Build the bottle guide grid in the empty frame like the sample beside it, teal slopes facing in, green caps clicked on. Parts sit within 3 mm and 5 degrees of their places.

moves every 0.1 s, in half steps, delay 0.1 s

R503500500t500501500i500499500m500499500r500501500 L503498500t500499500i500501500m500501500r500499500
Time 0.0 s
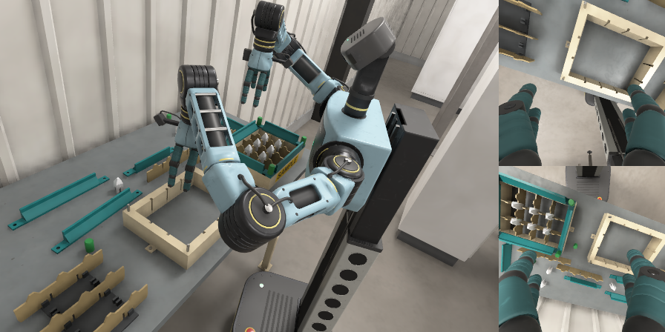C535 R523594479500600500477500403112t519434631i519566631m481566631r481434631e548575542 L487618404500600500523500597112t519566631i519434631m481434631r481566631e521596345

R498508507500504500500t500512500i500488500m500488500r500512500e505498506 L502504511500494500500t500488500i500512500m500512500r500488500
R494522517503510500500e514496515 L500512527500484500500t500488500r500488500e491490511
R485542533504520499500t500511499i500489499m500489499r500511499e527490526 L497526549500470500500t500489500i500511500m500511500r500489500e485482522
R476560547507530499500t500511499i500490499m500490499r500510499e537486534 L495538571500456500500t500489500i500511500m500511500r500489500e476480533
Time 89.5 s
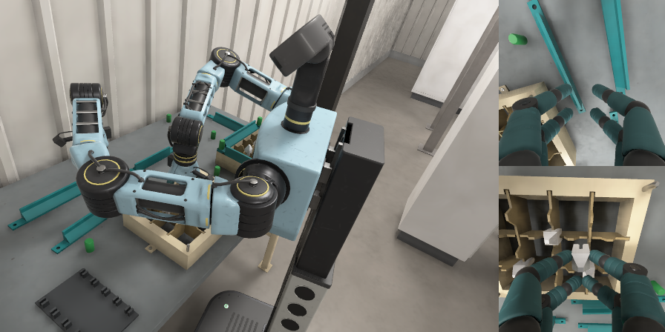C535 R482657418500600501448501414018t519482631i519516631m481507627r481493628e498583492 L418650432500600500435500576025t519520631i519480631m481480631r481519631e454606365

R508522482
Rt500506498i500490497m500501500r500499500 L504498502
Ri500491497
R503500500
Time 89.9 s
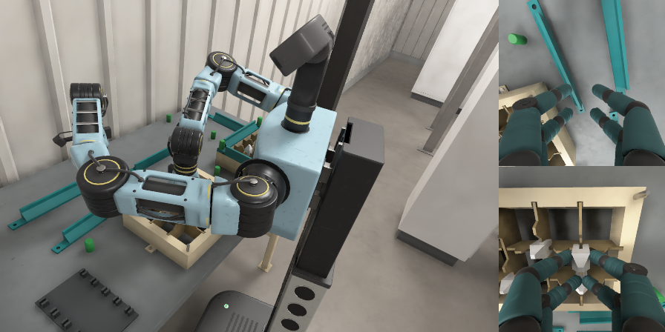C535 R483661415500600501447500415018t519482631i519516631m481508628r481492628e496585487 L418650432500600500435500576025t519520631i519480631m481480631r481519631e454606365

hold
Ri500489496m500499500r500501499
Rt500507498m500498500r500502499
R503500503i500488496
L503498503
R503500503i500489496
Rt500506498r500500501
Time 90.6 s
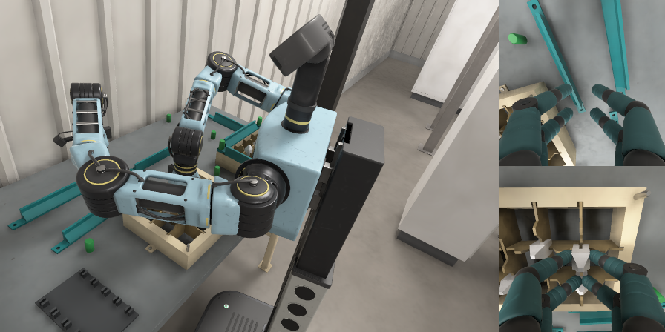C535 R483661415500600500447500415018t519482631i519516631m481507628r481492627e496585487 L418650432500600500435500576025t519520631i519480631m481480631r481519631e454606365

Ri500490497m500501500
Rr500499500
Rt500505499i500491497
R503502500501500501500m500501500r500499500
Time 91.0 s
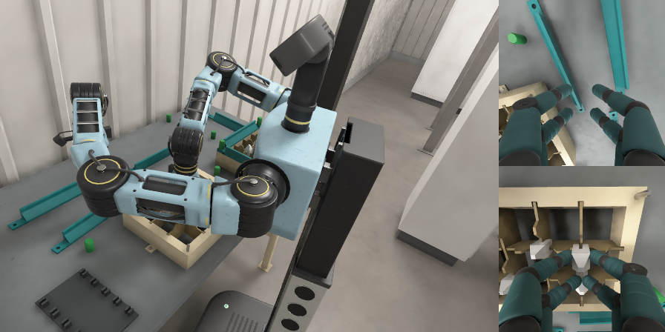C535 R483661415500600500447500415018t519482631i519516631m481508628r481492628e496585487 L418650433500600500435500576025t519520631i519480631m481480631r481519631e454606365

R503508500501502504500
R503514500
R503520500
R504522502i500492497m500501501
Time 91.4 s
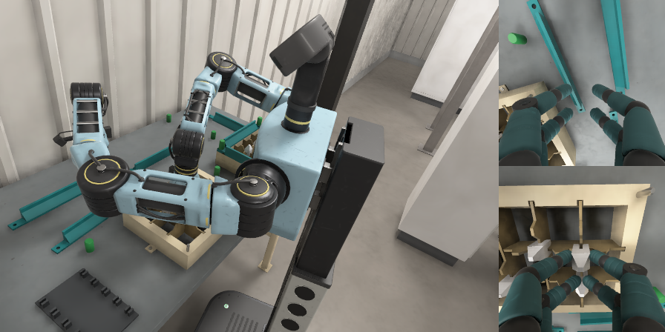C535 R483663415498600501446500416019t519481631i519516631m481509628r481491628e496586487 L418650433500600500435500576025t519520631i519480631m481480631r481519631e454606365

R503526500t500505499r500499501
R503524500
R501520501
R501512501t500504499i500493498m500501500r500498500
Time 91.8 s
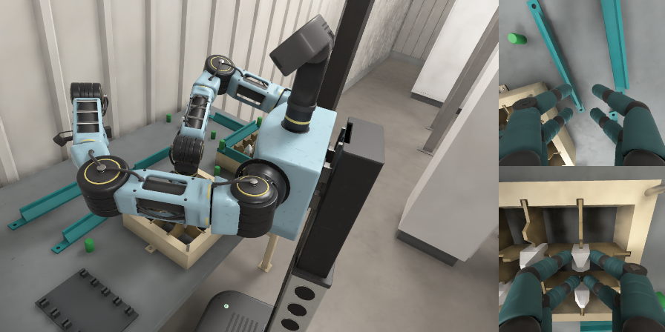C535 R483667415498600501446500416019t519481631i519516631m481510629r481490629e495588486 L418650433500600500435500576025t519520631i519480631m481480631r481519631e454606365

Rt500503499i500495498m500502500r500497500
Rt500502499i500496499m500503501r500497501
Ri500495498
Rt500504499i500492498m500499500r500502500
Rt500506498i500489496m500495498r500505498
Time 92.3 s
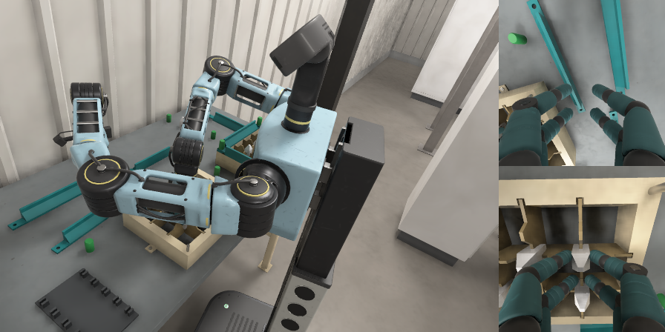C535 R483668415498600501446500416019t519481631i519516631m481512630r481487630e495589486 L418650433500600500435500576025t519520631i519480631m481480631r481519631e454606365

Rt500503499i500495498m500498499r500502499 L498500504
Rt500499500i500501500m500501500r500498500 L488500511
R503498500t500497500i500503500m500505501r500495501 L475498520
R503496500t500495500i500505500m500507501r500493501 L462498530
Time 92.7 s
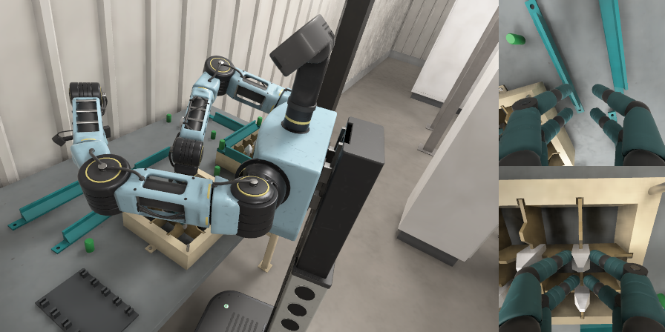C535 R483668415498600501446500416019t519481631i519517631m481510629r481489629e495589486 L417650434500600500435500576025t519520631i519480631m481480631r481519631e454606367

R501488501 L461498531
R503478503 L468498527
R504460504t500497501i500504501 L481498518
R504438507t500499500m500503500r500497500e512468516
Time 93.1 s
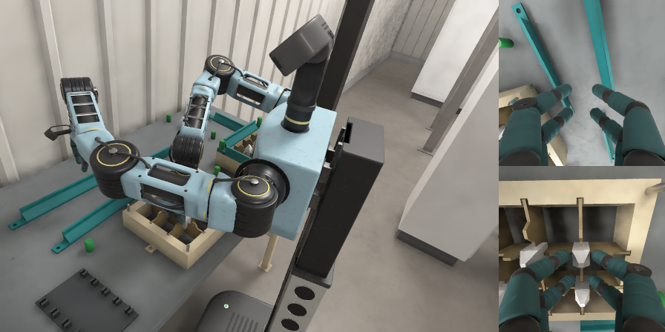C535 R483666415498600501446500416027t519477631i519520631m481516630r481483630e495588486 L410650438501600500435501576025t519520631i519480631m481480631r481519631e455604376

R506428530500508500500t500496500i500506500m500509501r500492501 L499498501
R510430567500518500500m500509501r500492501
R513446602500528500500m500507501r500493501
R515462625500534500500i500502500
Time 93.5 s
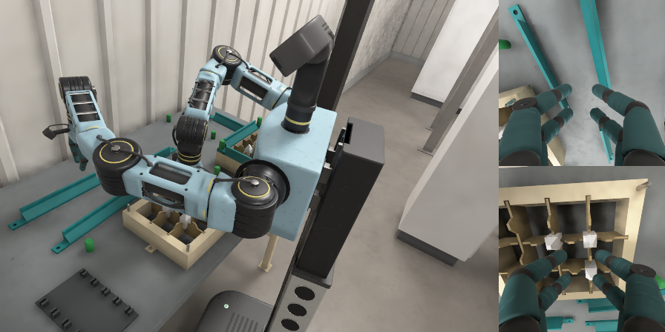C535 R484654422497600500441499419036t519473631i519526631m481524630r481476631e498582493 L409650439500600500435500576025t519520631i519480631m481480631r481519631e456603379

R518478634501538499500m500502500e574488614
R519488635500538497500e584494608
R518494637501538499500m500501500
R516496635501538499500
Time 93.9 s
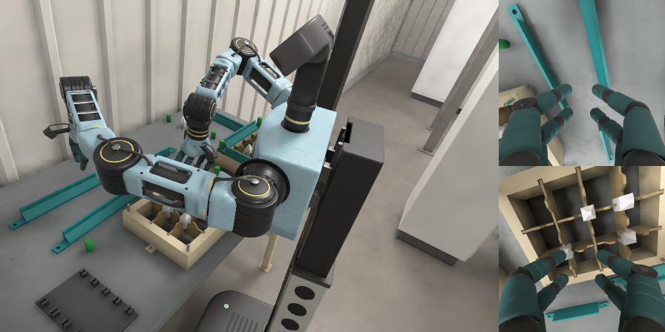C535 R486650445498600500425498434038t519473631i519527631m481526631r481473631e510579513 L409650439500600500435500576025t519520631i519480631m481480631r481519631e456603379

R518498637503538497500
R518500637502538496500
R518500637503538497500e614530566
R518500637501538499500e616528551
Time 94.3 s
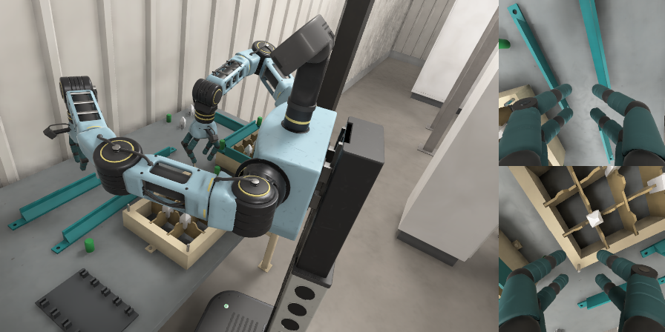C535 R488650469499600500412499453038t519473631i519527631m481526631r481473631e529583530 L409650439500600500435500576025t519520631i519480631m481480631r481519631e456603378

R519500635501538499500
R518500634501538499500
R518500634503538497500
R516500635503538497500
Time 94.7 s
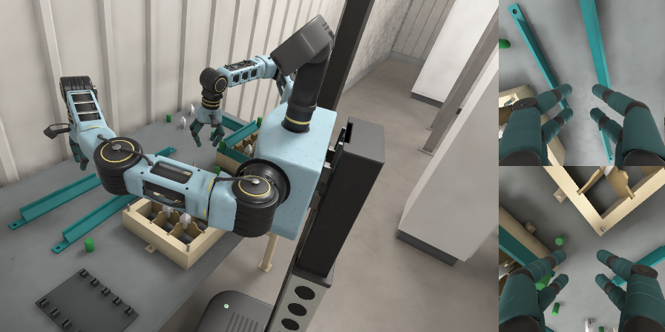C535 R491650493499600499404499474038t519473631i519527631m481526631r481473631e550589538 L409650439500600500435500576025t519520631i519480631m481480631r481519631e456603379

R516502635503538497500
R518502637503538500500
R518500637503538500500
R518500637503538500500
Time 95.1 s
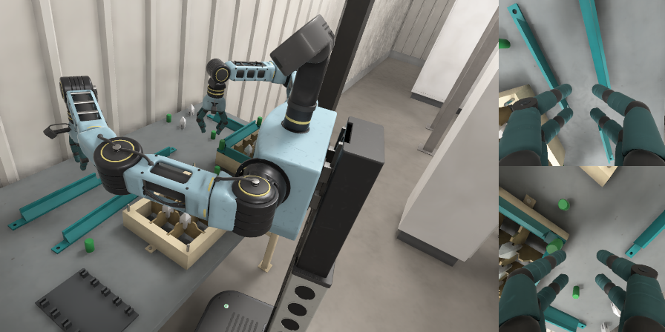C535 R493650517499600499400499496038t519473631i519527631m481526631r481473631e565596540 L409650439500600500435500576025t519520631i519480631m481480631r481519631e456603379

R519500635503538497500
R518500634503538497500
R516500635501538499500
R516500635503538500500
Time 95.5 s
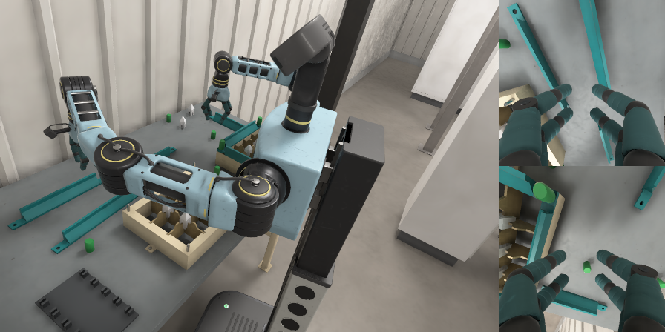C535 R495650541500600499402500518038t519473631i519527631m481526631r481473631e572600540 L409650439500600500435500576025t519520631i519480631m481480631r481519631e456603379

R518500628503536500500
R517498615503532500500
R512498592503526500500
R509498568503520500500e479488501
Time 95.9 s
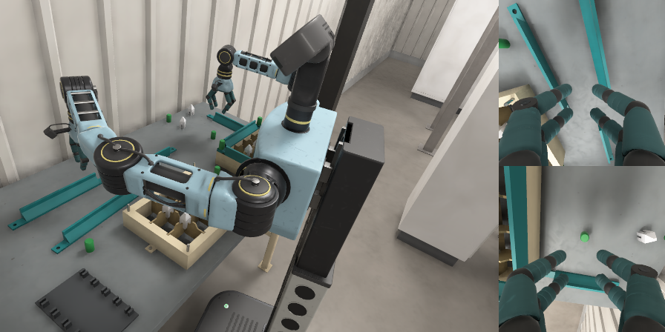C535 R498650563500600498408500538038t519473631i519527631m481526631r481473631e571600540 L409650439500600500435500576025t519520631i519480631m481480631r481519631e456603378

R507500543504514499500e484488501
hold
hold
hold
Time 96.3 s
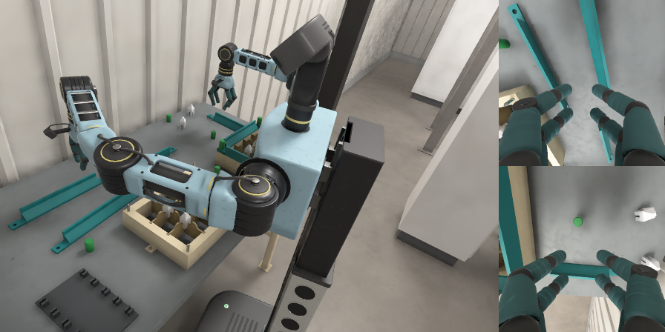C535 R498650570500600500411500545038t519473631i519527631m481526631r481473631e569598540 L409650439500600500435500576025t519520631i519480631m481480631r481519631e456603378

R501498499
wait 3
R500498494 L503498494
hold
hold
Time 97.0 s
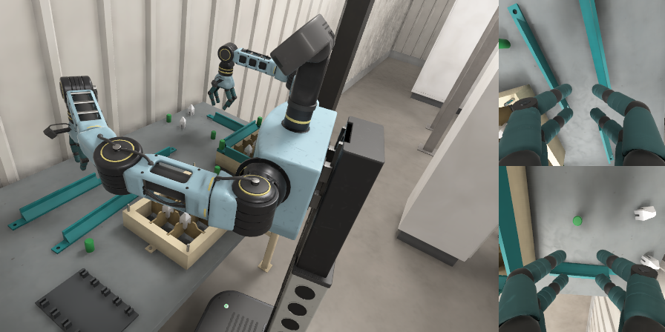C535 R498650570500600500411500545038t519473631i519527631m481526631r481473631e569598540 L409650439500600500435500576025t519520631i519480631m481480631r481519631e456603378

L502500496
L502500496
hold
B500499501
B499493509
B497482524
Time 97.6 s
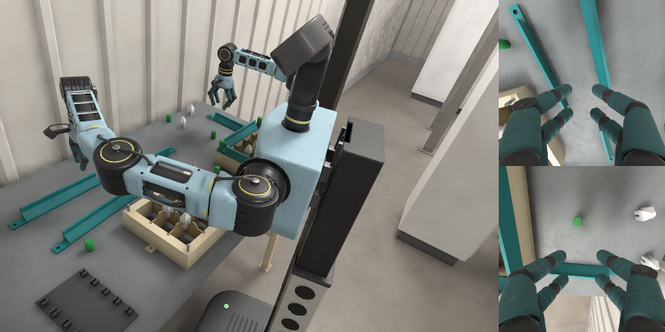C535 R498650570500600500411500545038t519473631i519527631m481526631r481473631e569598540 L409650439500600500435500576025t519520631i519480631m481480631r481519631e456603378

B495470541
B494459555
R504500504 B494452564
B494449569
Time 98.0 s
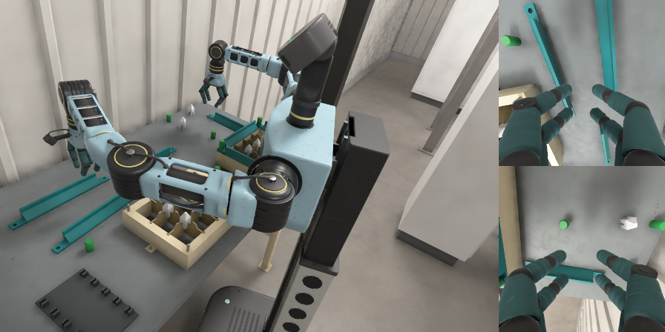C535 R486650572500600500407500535038t519473631i519527631m481526631r481473631e560598551 L412650432500600500427500568025t519520631i519480631m481480631r481519631e465603378

B494450568
B494455561
B495463550
B496474535
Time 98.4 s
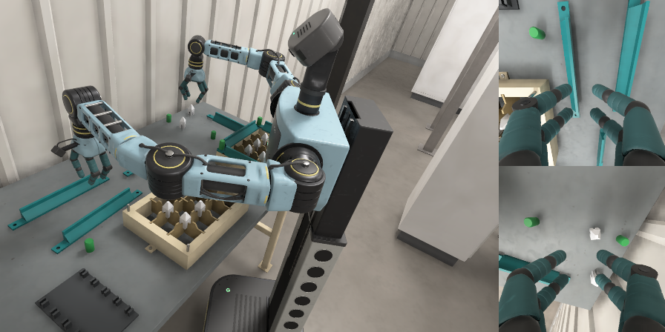C535 R465650576500600500401500517038t519473631i519527631m481526631r481473631e541598568 L419650424500600500415500553025t519520631i519480631m481480631r481519631e482603379

B498487518
hold
hold
hold
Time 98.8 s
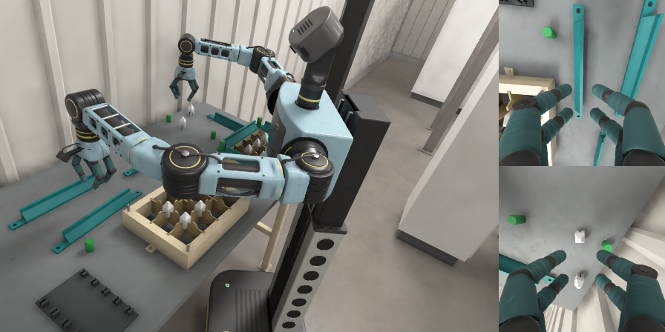C535 R457650575500600500401500510038t519473631i519527631m481526631r481473631e534598572 L422650421500600500412500547025t519520631i519480631m481480631r481519631e487603380

hold
hold
hold
hold
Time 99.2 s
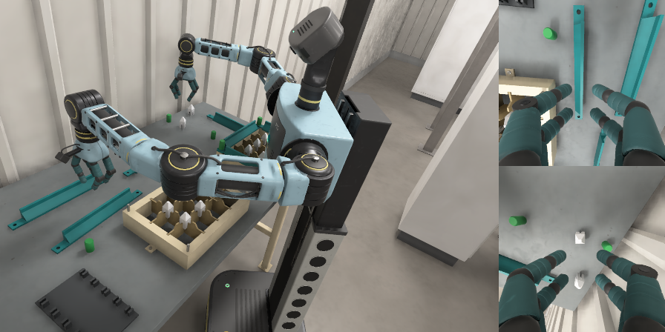C535 R457650575500600500401500510038t519473631i519527631m481526631r481473631e534598572 L422650421500600500412500547025t519520631i519480631m481480631r481519631e487603380

hold
R504516496
R506540497
R507564499
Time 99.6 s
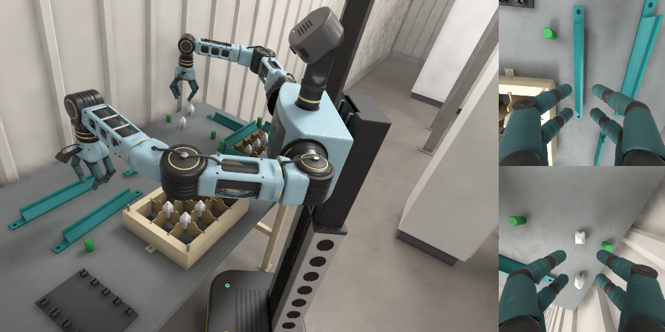C535 R457651575500600500401500510038t519473631i519527631m481526631r481473631e534598572 L422650420500600500412500547025t519520631i519480631m481480631r481519631e487603380

R509578497
R509580497
R506574497
R503568497
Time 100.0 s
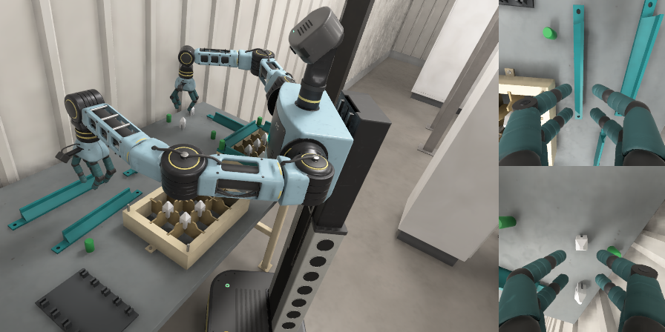C535 R458663575501600500401501510038t519473631i519527631m481527631r481473631e535600573 L422650421500600500412500547025t519520631i519480631m481480631r481519631e487603380

R503564497t500505500i500495500m500495500r500506500
R501554499t500502500i500498500m500499500r500502500
R501540499t500505499i500492498m500492498r500508498
R503522497t500504500i500496500m500496500r500505500
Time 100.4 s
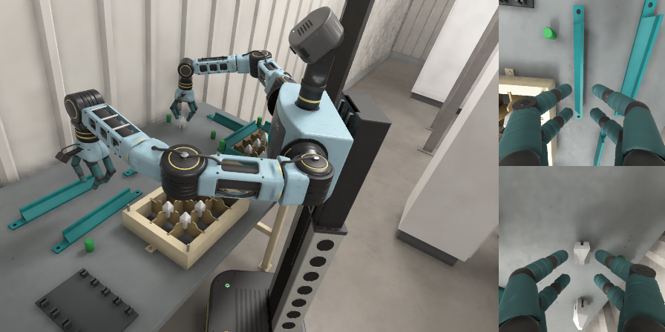C535 R458675575501600500401501510032t519476631i519524631m481524631r481476631e533602572 L422650421500600500412500547025t519520631i519480631m481480631r481519631e487603380

Ri500496501
Rt500503501i500497501m500498501r500503501
Rt500504501i500496501m500497501
R501498499t500501500i500499500m500500501r500501500
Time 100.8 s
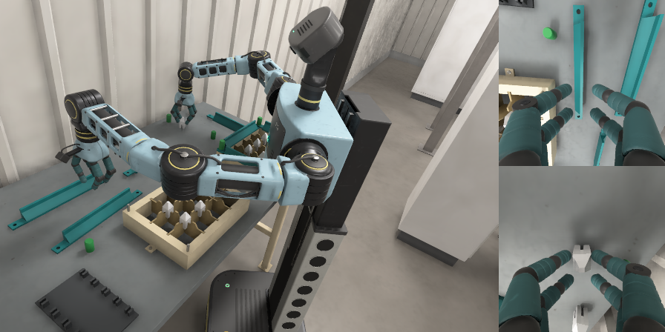C535 R458678575500600500401500510024t519480631i519519631m481520631r481481631e532602572 L422650421500600500412500547025t519520631i519480631m481480631r481519631e487603380

R501496499t500505498i500491497m500493498r500508497
R501488499t500509496i500485494m500486495r500515494
R503474497t500511496i500482493m500484494r500516494
R503450494t500511496i500482493m500487495r500512495
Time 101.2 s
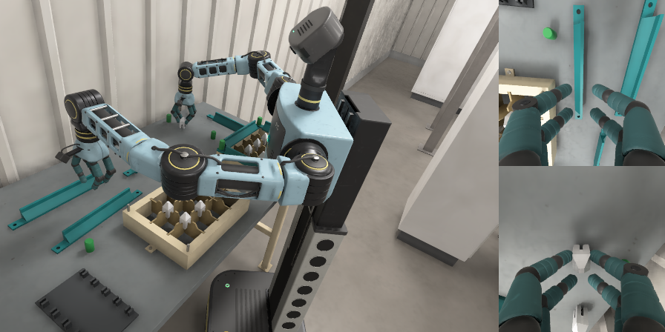C535 R458678575500600500401500510018t519482630i519517631m481513629r481489629e532602572 L422650421500600500412500547025t519520631i519480631m481480631r481519631e487603380

R503428489m500494498r500506498
R505408473500504500500t500509497i500485494m500497498r500503499
R510400452500506500500t500508498i500487495m500498499r500502500
R514414424500508500500t500507498i500488496m500499500r500501500
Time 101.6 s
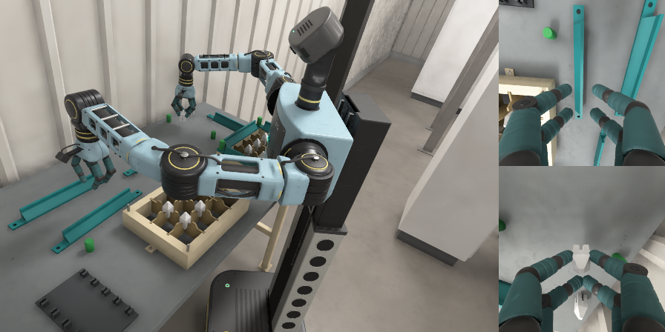C535 R459667573500600500401500511018t519482630i519516631m481507627r481495627e535601573 L422650421500600500412500547025t519520631i519480631m481480631r481519631e487603380

R519436400500510500500i500489496m500499500
R521464382500510497500t500507498m500501500r500499500
R522484373499512499500t500506498i500491497m500501500
R522494371499512499500t500505499m500502501r500498501e476486492
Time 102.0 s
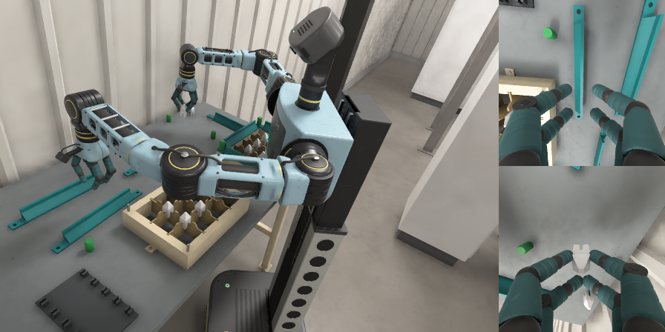C535 R461655558499600501401499516018t519482631i519516631m481508628r481494627e537600573 L422650421500600500412500547025t519520631i519480631m481480631r481519631e487603380

R523498369499512499500e469480490
R525498368499512499500m500501500
R526500369499514499500i500492497
R525500371497514500500i500493498m500501501r500498501
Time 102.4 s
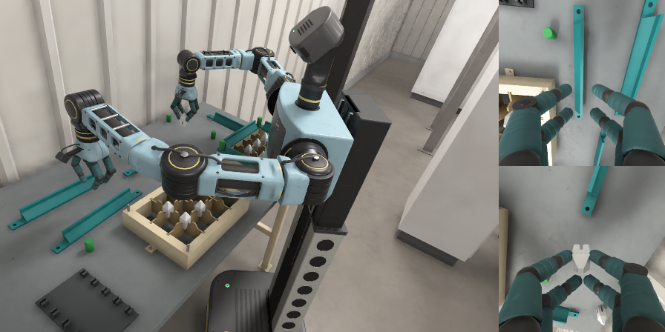C535 R465654536499600501403499523019t519482631i519516631m481510629r481492628e532598572 L422650421500600500412500547025t519520631i519480631m481480631r481519631e487603381

R523500369497512500500t500504499m500502501
R525500368497512500500i500494498e430466466
R525500368497512500500m500502500r500498500
R523500369497514500500i500495498
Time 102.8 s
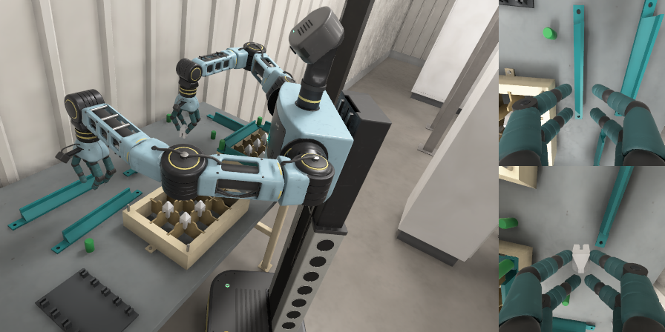C535 R469655514500600501405499531019t519482631i519517631m481511629r481491629e522594568 L422650421500600500412500547025t519520631i519480631m481480631r481519631e487603381

R525500368497514500500t500503499m500502500r500498500
R525500368497512500500t500504499i500493498m500501500r500499500
R526500369499512499500t500506498i500491497m500497499r500503499e415472418
R525500368499512499500t500507497i500489496m500495498r500505498e418472409
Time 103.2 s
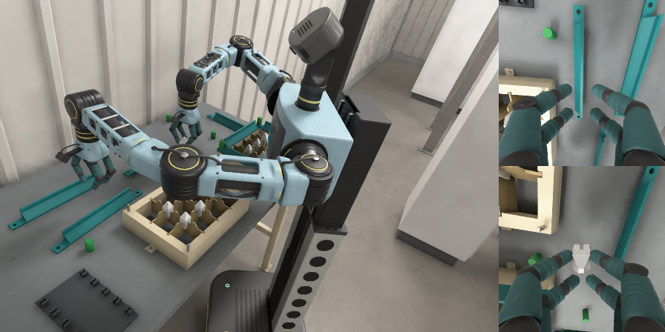C535 R473655491499600501408499539019t519482631i519517631m481513629r481489629e508588557 L422650421500600500412500547025t519520631i519480631m481480631r481519631e487603381

R523500369497512500500i500489496m500495498e426476402
R525500368497512500500t500507498i500488496r500503499e432484394
R525500371497514500500m500498500r500502500e440488392
R526502369497514500500i500487496m500498500r500502500e448494385
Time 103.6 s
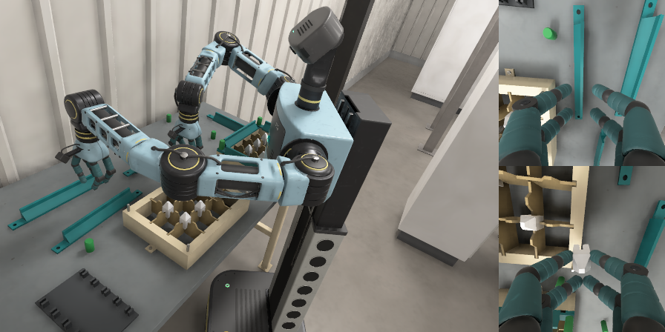C535 R476655469500600502411499545018t519482630i519517631m481509627r481493627e495583541 L422650420500600500412500547025t519520631i519480631m481480631r481519631e487603381

R525506371497512500500i500488496e456500385
R523516383497510500500i500489496m500499500r500501500e466508393
R519524403497510500500t500506498i500491497m500502500r500498500e475514406
R515530434t500504499i500493498m500503501r500497501e485512434
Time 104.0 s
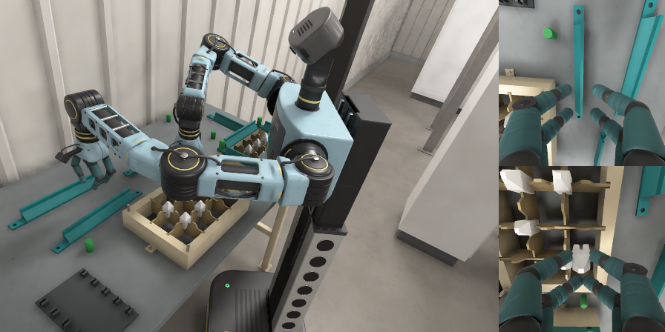C535 R480656447500600502414499552018t519482631i519516631m481508628r481494628e487582520 L422650420500600500412500547025t519520631i519480631m481480631r481519631e487603381

R510530461i500494498m500504501r500496501e490518463
R506522483e495512483
Ri500493498m500501501r500499501
Rt500505499i500492497
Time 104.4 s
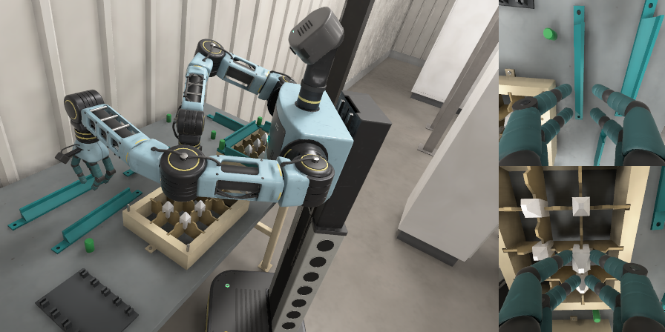C535 R482661438500600501416500554019t519482631i519517631m481512629r481490629e485585511 L422650420500600500412500547025t519520631i519480631m481480631r481519631e487603380

Ri500491497m500498499r500502499
hold
Ri500493498m500500499r500500499
Rt500504499i500494498m500502501r500498501
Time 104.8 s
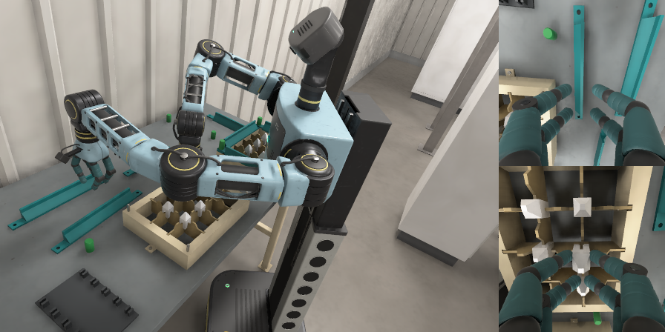C535 R482661438500600501416500554019t519482631i519517631m481511628r481491628e485585511 L422650420500600500412500547025t519520631i519480631m481480631r481519631e487603380

Rt500503499m500503501r500497501
R503500503
hold
Rt500505499i500493498m500499500r500501500
Rt500506498i500492497m500498499r500503499
Ri500491497m500497499
Ri500492497
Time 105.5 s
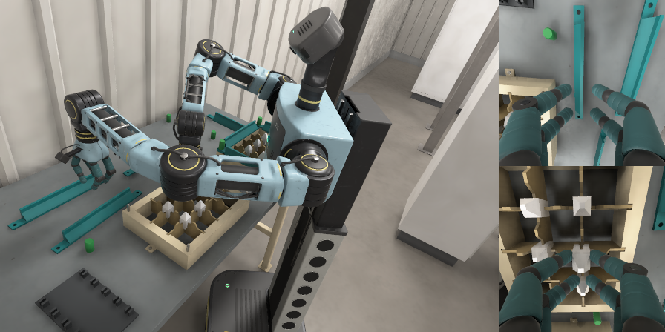C535 R482661438500600500416500554019t519482631i519517631m481512629r481490629e485585511 L422650420500600500412500547025t519520631i519480631m481480631r481519631e487603380

R501502501501500499500t500504499m500500501r500500501
R500506503506500495500i500493498m500501501r500499501
R500512503507500493500m500502501r500498501
R499518501t500503499i500494498
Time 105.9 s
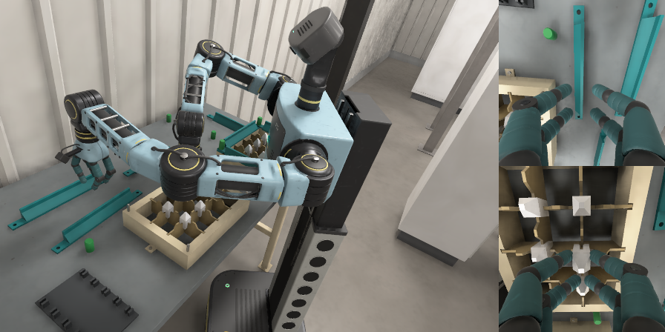C535 R482662439501600502416500554019t519482631i519517631m481511629r481491629e485585511 L422650420500600500412500547025t519520631i519480631m481480631r481519631e487603380

R500522500i500495498m500503500r500497500
R501524501i500496499m500503501r500497501
R503524500i500495499
R503520500t500505498i500492497m500498499r500502499
